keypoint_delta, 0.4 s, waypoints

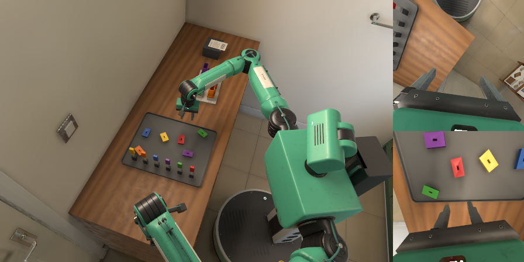R 18 1132 824, 0 100 0, -99 0 14, 43. L -84 959 225, 0 100 0, 11 0 -99, 110. Base. Camera 2052, 5 84 55, 100 -6 0

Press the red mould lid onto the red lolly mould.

R477521423505501501495501498 L500500499499501501499501501
